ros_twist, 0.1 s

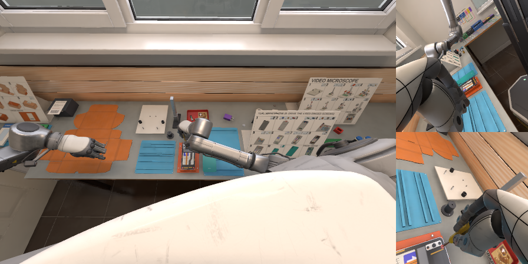R 505 -70 113, 0 2 -100, 90 43 1, 4, tips 17 41 133, 25 61 134, 7 62 134, -11 36 73. L 451 302 240, -9 -29 -95, 30 91 -30, 0, tips 23 -48 87, 19 -50 134, 6 -47 80, -11 -44 71. Base. Head -18 60. Camera 117 -19 834, 47 -16 -87, -31 -95 0

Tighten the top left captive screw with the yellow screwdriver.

right_twist: {linear: {x: -0.003, y: -0.003, z: 0.000}, angular: {x: -0.01, y: 0.01, z: -1.19}}
right_gripper: {position: 0.000}
right_thumb: {thumb_x: 0.000, thumb_y: 0.000, thumb_z: 0.000}
right_index: {index_x: 0.000, index_y: 0.000, index_z: 0.000}
right_middle: {middle_x: 0.000, middle_y: 0.000, middle_z: 0.000}
right_ring: {ring_x: 0.000, ring_y: 0.000, ring_z: 0.000}
left_twist: {linear: {x: 0.001, y: 0.004, z: -0.002}, angular: {x: 0.00, y: 0.00, z: 0.00}}
left_gripper: {position: 0.000}
left_thumb: {thumb_x: 0.000, thumb_y: 0.000, thumb_z: 0.000}
left_index: {index_x: 0.000, index_y: 0.000, index_z: 0.000}
left_middle: {middle_x: 0.000, middle_y: 0.000, middle_z: 0.000}
left_ring: {ring_x: 0.000, ring_y: 0.000, ring_z: 0.000}
cmd_vel: {linear: {x: 0.000, y: 0.000}, angular: {z: 0.00}}
head: {pan: 0.00, tilt: 0.00}
